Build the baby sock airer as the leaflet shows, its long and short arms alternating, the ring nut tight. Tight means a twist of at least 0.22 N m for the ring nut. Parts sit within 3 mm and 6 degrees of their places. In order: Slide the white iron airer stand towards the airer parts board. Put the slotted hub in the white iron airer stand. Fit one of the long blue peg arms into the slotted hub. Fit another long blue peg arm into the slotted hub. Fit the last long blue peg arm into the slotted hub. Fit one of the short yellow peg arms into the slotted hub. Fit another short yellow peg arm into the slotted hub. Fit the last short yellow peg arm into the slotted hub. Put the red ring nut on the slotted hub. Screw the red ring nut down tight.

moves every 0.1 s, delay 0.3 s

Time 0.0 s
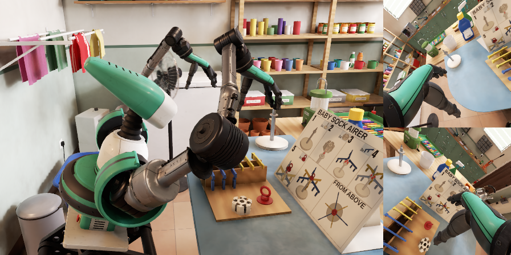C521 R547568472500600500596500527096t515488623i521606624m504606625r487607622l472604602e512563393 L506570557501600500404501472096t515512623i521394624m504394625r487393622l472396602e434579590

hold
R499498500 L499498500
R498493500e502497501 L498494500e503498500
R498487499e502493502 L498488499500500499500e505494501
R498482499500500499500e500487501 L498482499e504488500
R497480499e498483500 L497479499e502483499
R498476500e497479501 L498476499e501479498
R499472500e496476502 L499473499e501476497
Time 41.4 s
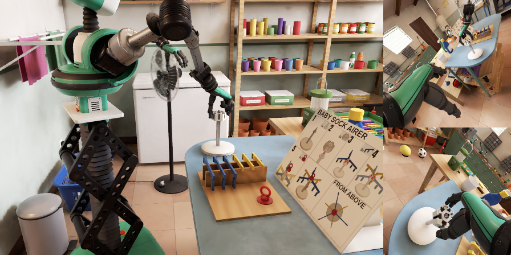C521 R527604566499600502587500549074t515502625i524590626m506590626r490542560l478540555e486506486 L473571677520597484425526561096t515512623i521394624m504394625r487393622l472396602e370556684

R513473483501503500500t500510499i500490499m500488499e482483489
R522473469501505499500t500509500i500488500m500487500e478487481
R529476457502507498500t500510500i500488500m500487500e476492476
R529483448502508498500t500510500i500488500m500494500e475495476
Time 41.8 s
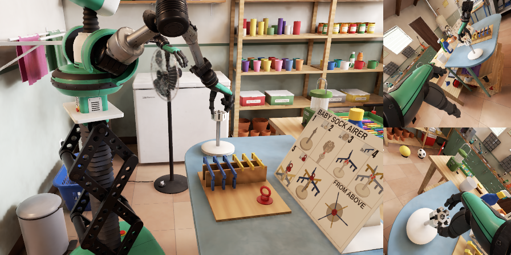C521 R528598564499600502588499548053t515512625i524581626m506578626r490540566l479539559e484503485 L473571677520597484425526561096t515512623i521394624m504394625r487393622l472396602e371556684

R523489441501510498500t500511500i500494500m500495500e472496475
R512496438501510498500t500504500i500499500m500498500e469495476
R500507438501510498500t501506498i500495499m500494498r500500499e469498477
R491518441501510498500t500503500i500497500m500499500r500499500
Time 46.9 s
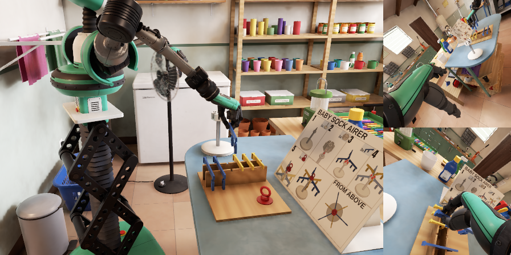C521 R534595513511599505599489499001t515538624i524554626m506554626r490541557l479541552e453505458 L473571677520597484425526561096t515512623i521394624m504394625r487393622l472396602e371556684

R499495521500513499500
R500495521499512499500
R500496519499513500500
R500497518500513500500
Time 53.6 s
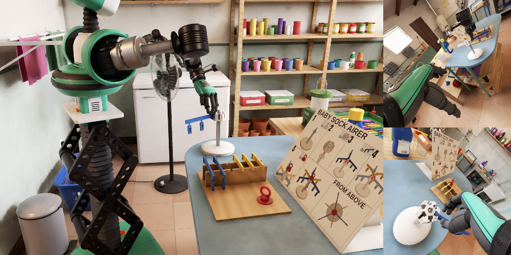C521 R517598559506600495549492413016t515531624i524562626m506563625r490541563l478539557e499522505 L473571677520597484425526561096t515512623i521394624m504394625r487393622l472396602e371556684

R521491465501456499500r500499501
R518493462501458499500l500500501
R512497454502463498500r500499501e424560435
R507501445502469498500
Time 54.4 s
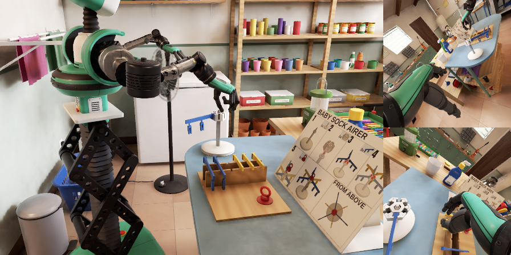C521 R531589531508600505600492501016t515531624i524562626m506563625r490540566l478539560e460545453 L473571677520597484425526561096t515512623i521394624m504394625r487393622l472396602e370556684

R477546467e451507500
R483545477e473496500
R491540487e493493499
R497530494
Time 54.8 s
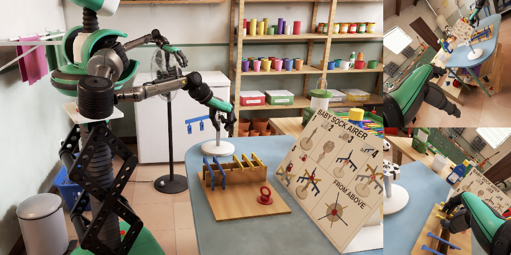C521 R524602510509599507598490517016t515531624i524562626m506563625r490540566l478539560e431554447 L473571676520597484425526561096t515512623i521394624m504394625r487393622l472396602e370556684

R500518499
R500507500
hold
hold
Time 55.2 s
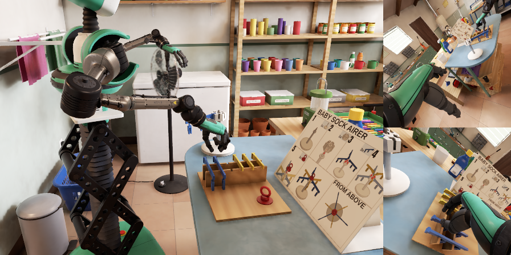C521 R519619503509599507598490517016t515531624i524562626m506563625r490540566l478539560e424553447 L473571677520597484425526561096t515512623i521394624m504394625r487393622l472396602e371557684

hold
R501500499 B500501500
R502500497 B500503500
R503499495 B500506500
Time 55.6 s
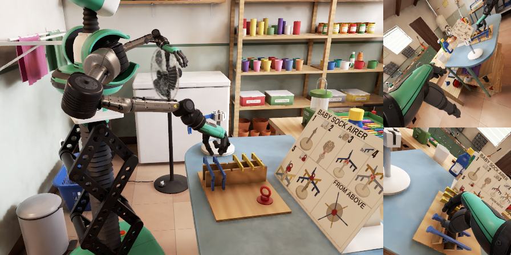C521 R519620503509599507598490517016t515531624i524562626m506563625r490540566l478539560e424553447 L473571677520597484425526561096t515512623i521394624m504394625r487393622l472396602e371557684

R504499493 B501509500
R505499491 B501511500
R506499490 B501513500
R507499488 B500515500
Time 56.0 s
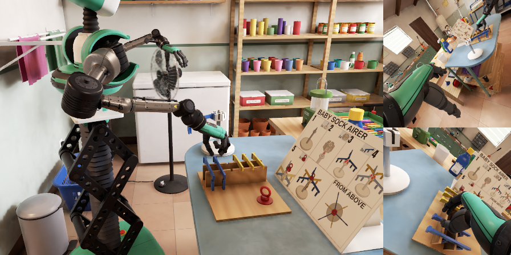C521 R520621503509599507598490517016t515531624i524562626m506563625r490540566l478539560e424553448 L473571677520597484425525561096t515512623i521394624m504394625r487393622l472396602e370557685

R507500486 B501516500
R507499486 B501515500
R507499487e502498500 B501515500
R507500488 B500514500
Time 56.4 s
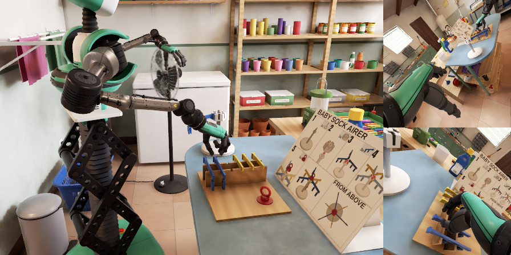C521 R520620503509599507598490517016t515531624i524562626m506563625r490540566l478539560e422551452 L471571682520597484425526561096t515512623i521394624m504394625r487393622l472396602e368557690

R506500489 B501513500
R505500491 B501511500
R504500492 B500508500
R503500496 B500505500
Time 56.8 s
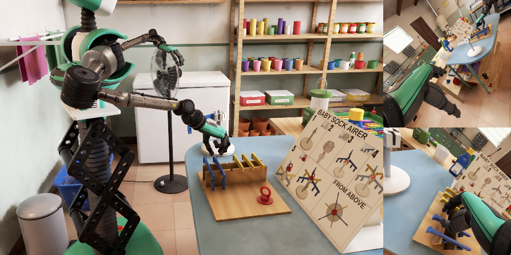C521 R520620503509599507598490517016t515531624i524562626m506563625r490540566l478539560e420549457 L468571688520597484425526561096t515512623i521394624m504394625r487393622l472396602e365556695

R501500497
hold
hold
hold
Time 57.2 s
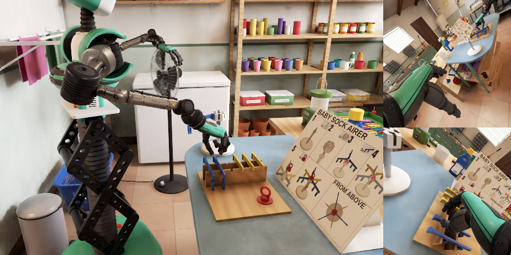C521 R520620504509599507598490517016t515531624i524562626m506563625r490540566l478539560e419548460 L466571691520597484425526561096t515512623i521394624m504394625r487393622l472396602e363556698

hold
R500500500
R499506499
R499513499
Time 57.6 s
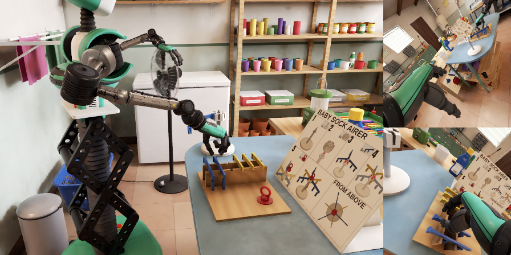C521 R520620503509599507598490517016t515531624i524562626m506563625r490540566l478539560e419548460 L466571691520597484425526561096t515512623i521394624m504394625r487393622l472396602e363556699

R499517499
R500516499
R501511497
R501506496
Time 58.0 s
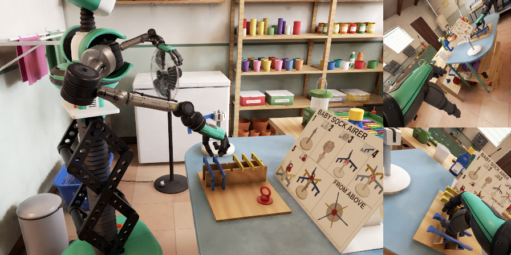C521 R519623503509599507598490517016t515531624i524562626m506563625r490540566l478539560e420548461 L466571691520597484425526561096t515512623i521394624m504394625r487393622l472396602e363556699

hold
hold
hold
hold
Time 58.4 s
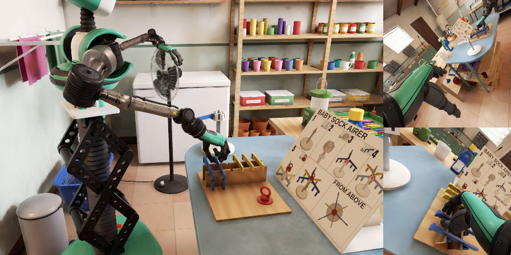C521 R520628502509599507598490517016t515531624i524562626m506563625r490540566l478539560e421549461 L466571691520597484425526561096t515512623i521394624m504394625r487393622l472396602e363556699

hold
R500500499
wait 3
R500500499t500504500i500494500m500495500
R500500498
Ri500494500m500495500
Rt500503501i500494500m500494500
Rt500503500i500494499m500494499
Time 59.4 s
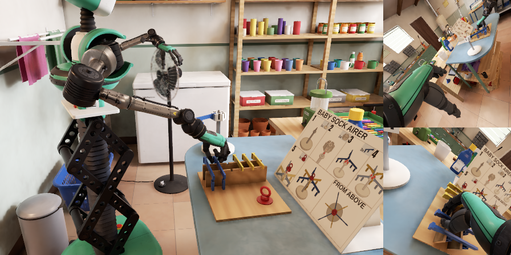C521 R520628502509599507598490517012t515533624i524559626m507561626r490540566l478539560e421549461 L466571691520597484425526561096t515512623i521394624m504394625r487393622l472396602e363556699

Rt500504500i500495499m500493499
Rt500503499m499498499
Rt500508497i498495498m499497498r500500499l500500499
Rt501512496i497492497m499496497r500500497l501500497
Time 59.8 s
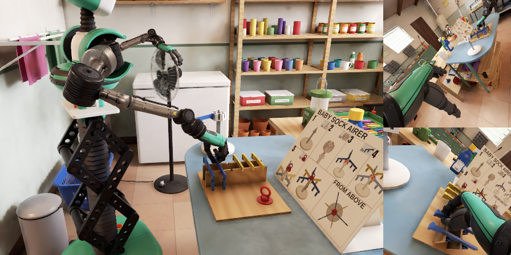C521 R520628502509599507598490518004t515536625i525554626m507556626r490540566l478539560e421549461 L466571691520597484425526561096t515512623i521394624m504394625r487393622l472396602e363556699

Rt501514495m499494497
R500499499i498492497r500500497l501501497
R500489499m500495498r500500497
R500477499t502512496l500500498e492494499
R500461500t501510496m500496498r500500497l500500498e490490499
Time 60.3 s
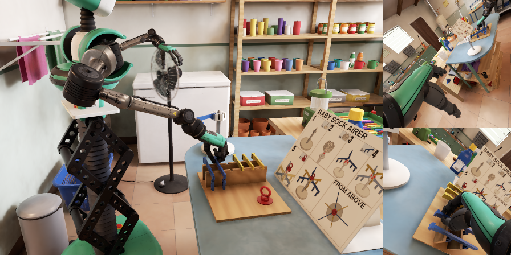C521 R520628502509599507598490517002t515537624i524553626m506554625r490540563l479539557e421549461 L466571691520597484425526561096t515512623i521394624m504394625r487393622l472396602e363556699

R500449503500498500500t501508498i498494498m499497499l500500498e488485498
R500444511500488500500t502509497r500501497l500501498e495480498 Le499499500
R502445521500477500500t502511497m500496498l500501498e504483499 Le500499500
R503457531501466500500t502513496i499493497m500495497r500501498l500501498e517494499 Le500501500
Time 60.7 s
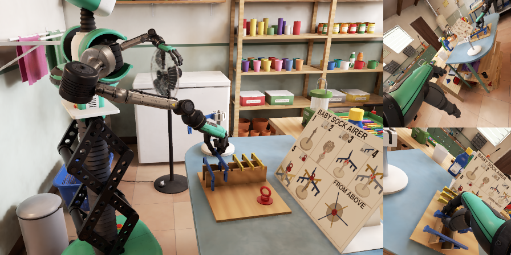C521 R520617501509599507598490517002t515537624i524552626m507554625r490540560l479540554e418547460 L466571691520597484425526561096t515512623i521394624m504394625r487393622l472396602e363557699

R504467538501458500500r500501499e529505500
R505474541501454500500i498493497r500501499e539510502
R505475541501453500500r500501499e549509506
R505478541501454500500r500501499
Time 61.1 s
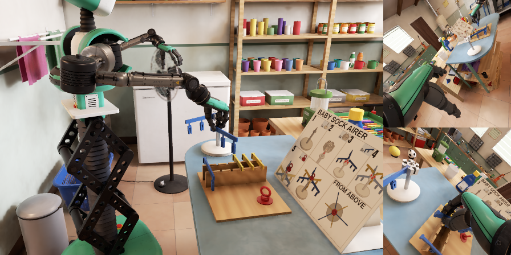C521 R520597510506599509586490550001t514537624i524552626m506555625r490541557l478541552e419541460 L466571691520597484425526561096t515512623i521394624m504394625r487393622l472396602e363556699

R505479542501454500500
R504484542500454500500
R504487541501454500500
R504491541501455500500
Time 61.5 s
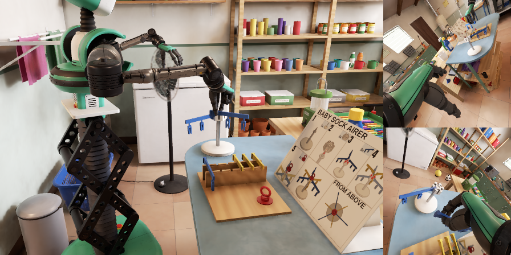C521 R522588527500599511539490591001t514537624i524552625m506555625r490542556l478541551e437544462 L466570691520597484425526561096t515512623i521394624m504394625r487393622l472396602e363556699

R504494541500455500500
R504497541500455500500
R504498541500455500500
R503499542500455500500e547489563
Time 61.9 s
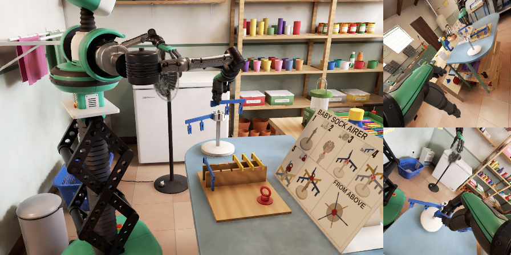C521 R523583544492599509476489596001t514537624i524552625m506555625r490542556l478541551e462538472 L466571691520597484425526561096t515512623i521394624m504394625r487393622l472396602e363556699

R503499542500455499500e540490569
R503501542500455499500e532493574
R502505540500456500500e523498574
R501514534500464500500
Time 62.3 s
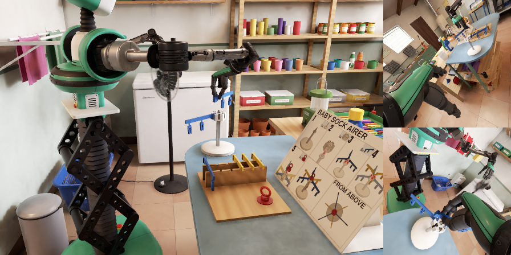C521 R524582560488599503423489563001t514537624i524552625m506555625r490542556l478541551e483533495 L466571691520597484425525561096t515512623i521394624m504394625r487393622l472396602e363556699

R501523524500474499500
R501525512500486499500t503513496r499501500
R501521503t503511497i499494498m500496499
R500513499t503509497i499495498m500497499
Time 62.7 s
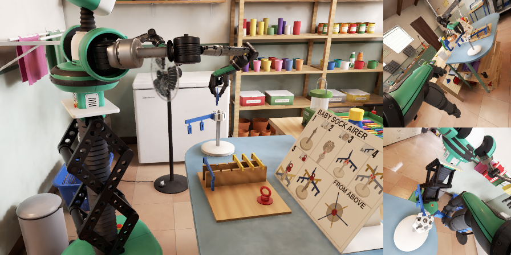C521 R525586575488599496401489513001t514537624i524552625m506555625r490542556l478541551e493532523 L466571691520597484425526561096t515512623i521394624m504394625r487393622l472396602e363556699

hold
Rm499496498
hold
R500500500
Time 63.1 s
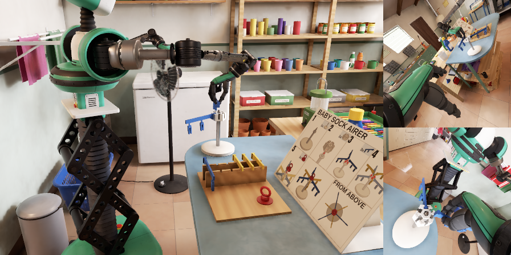C521 R526593577489599495401489504002t515537624i524553626m507555626r489543556l478541551e494536530 L466571691520597484425526561096t515512623i521394624m504394625r487393622l472396602e363556699

R501502498503502499500
R501504497505505499500
R500505497505505499500
R500505498504504499500
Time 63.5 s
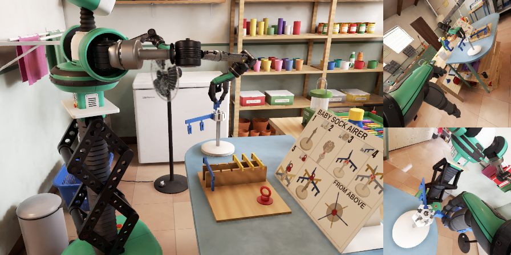C521 R526593577490599495401490505002t515537624i524553626m506555625r489543556l478541551e494536530 L466571691520597484425526561096t515512623i521394624m504394625r487393622l472396602e363556699

R500503499503502499500
hold
hold
hold
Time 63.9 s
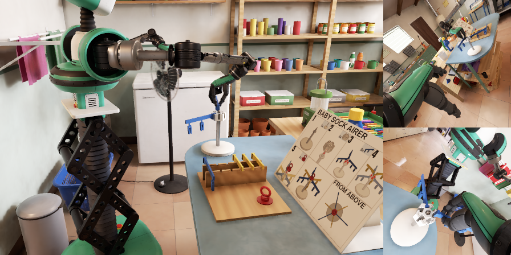C521 R526596576491600502401491511002t515537624i524553626m506555625r489543556l478541551e494537525 L466571691520597484425526561096t515512623i521394624m504394625r487393622l472396602e363556699

R500502499
R500505499
R500506499500499500500
R500506500
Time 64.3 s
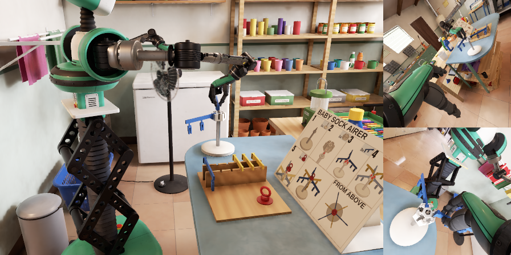C521 R526596576491600503401491510002t515537624i524553626m506555625r489543556l478541551e494537524 L466571691520597484425526561096t515512623i521394624m504394625r487393622l472396602e363556699

hold
hold
hold
R500505500
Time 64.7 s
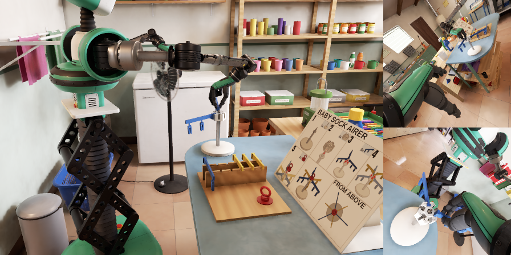C521 R526598576491600503401491510002t515537624i524553626m506555625r489543556l478541551e494538524 L466571691520597484425526561096t515512623i521394624m504394625r487393622l472396602e363556699

R500510500
R500512501
R500510501500499500500
R499506501
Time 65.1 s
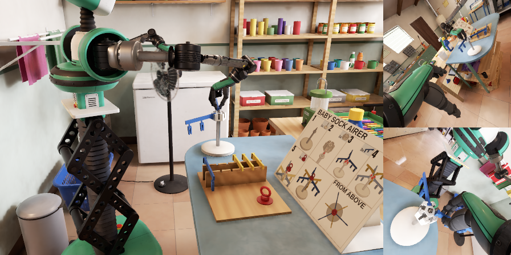C521 R526600576491600503401491510002t515537624i524553626m506555625r489543556l478541551e494538525 L466571691520597484425526561096t515512623i521394624m504394625r487393622l472396602e363556699

hold
hold
hold
R500499500t501507498i499496499m500497499
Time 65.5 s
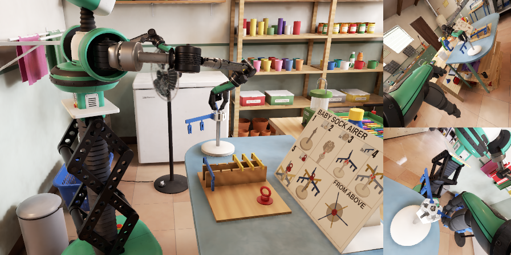C521 R526603576491600503401491509002t515537624i524553626m506555625r489543556l478541551e494541526 L466571691520597484425526561096t515512623i521394624m504394625r487393622l472396602e363556699

Rt500502500i500499500m500499500
R500498500t500499500i500501500m500501500
Rt500499500m500501500
Rt500498500i500502500m500502500
Rt500498500i500502500m500503500
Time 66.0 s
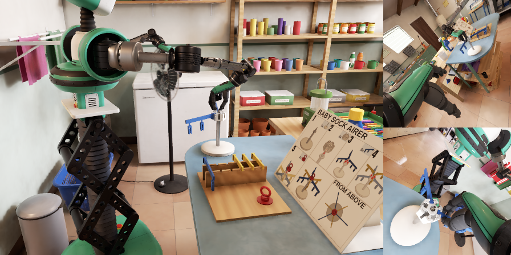C521 R526603576491600503401491509003t515536624i524553626m506555626r489543556l478541551e494540526 L466571691520597484425526561096t515512623i521394624m504394625r487393622l472396602e363556699

Rt500495500i500507500m500506500r500499501l500499501
Rt500497500i500507500r500500503l500499504
Rr500499504l500499503
R500496500l501499506
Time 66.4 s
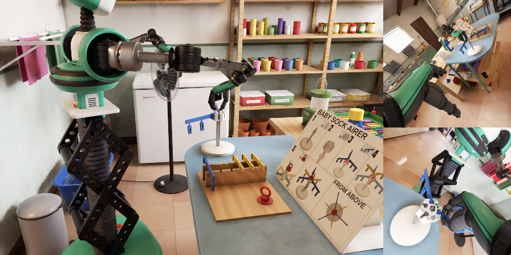C521 R526603576491600503401491509007t515534625i524555626m506558626r489543556l478541551e494540526 L466571691520597484425526561096t515512623i521394624m504394625r487393622l472396602e363556699

R500487499r501497504l501499504e501491499
R498479494500506500500r501498504l501499504
R496478482499519500500
R494483470499532501500r500500502
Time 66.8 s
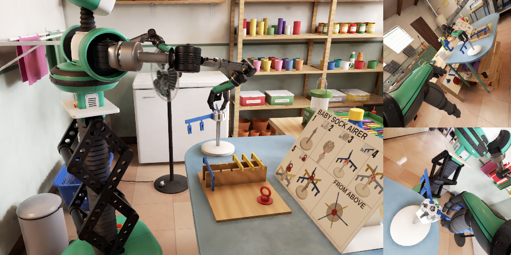C521 R526602576491600503401491509016t515531625i524562626m506562626r490542560l478540556e494540526 L466571691520597484425526561096t515512623i521394624m504394625r487393622l472396602e363556699

R492489462499540501500r500500502
R491493459500543501500
R491495459500544501500
R491496460500544502500
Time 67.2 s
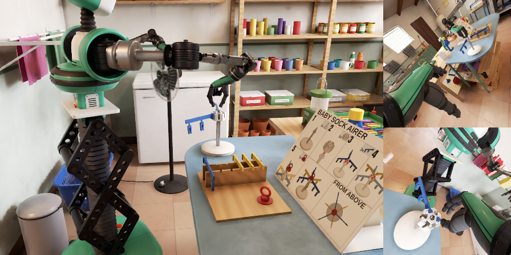C521 R525595570492600504406491532016t515531625i524562626m506562626r491540564l479539559e491536512 L466571691520597484425526561096t515512623i521394624m504394625r487393622l472396602e363556699

R491496461500543502500
R491498461500543502500
R491501461500543501500e441508459
R491505461500543501500e438511466
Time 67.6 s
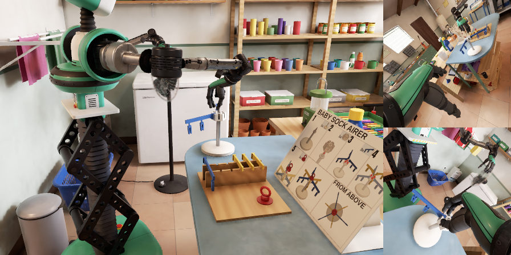C521 R521592554495600507441491580016t515531625i524562626m506562626r491540566l479539559e476537484 L466571691520597484425526561096t515512623i521394624m504394625r487393622l472396602e363556699

R491509461500543502500e437511473
R492511461500543502500e439506479
R492515461500543501500e441499485
R491521461500543501500e443494490
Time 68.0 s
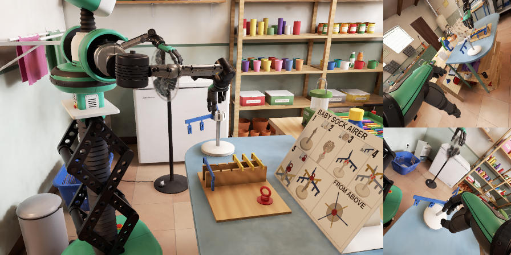C521 R518593538498600510498490600016t515531625i524562626m506562626r491540566l479539559e452540467 L466571691520597484425526561096t515512623i521394624m504394625r487393622l472396602e363557699

R491523462501543501500e450489495
R491526462500542501500e459482498
R492525463500541501500e471480501
R493525465500538500500e475488501
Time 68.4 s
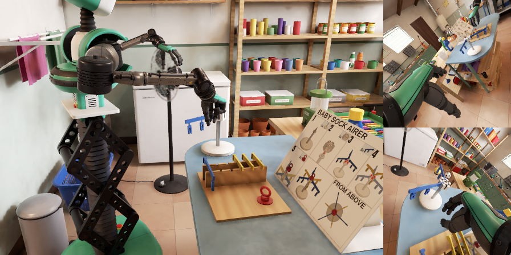C521 R515599522503599510556490582016t515531625i524562626m506562626r491540566l479539559e428541460 L466571691520597484425526561096t515512623i521394624m504394625r487393622l472396602e363556699

R493530471501532500500e482508502
R495532478500525500500e486525502
R498529488500514500500
R500522496
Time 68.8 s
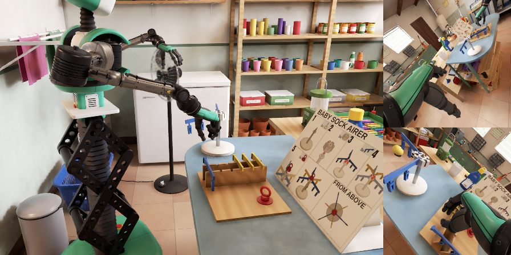C521 R511609507507599508592490539016t515531625i524562626m506562626r491540566l479539559e414535460 L466571691520597484425526561096t515512623i521394624m504394625r487393622l472396602e363556699

R501512500
R501504500
R500500500
hold
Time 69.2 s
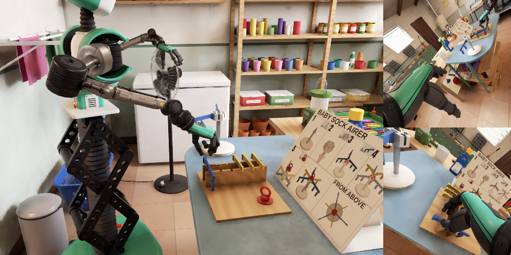C521 R510621501509599508598489517016t515531625i524562626m506562626r491540566l479539559e411542461 L466571691520597484425526561096t515512623i521394624m504394625r487393622l472396602e363556699

R499501500
R499506499
R499511499
R500514499
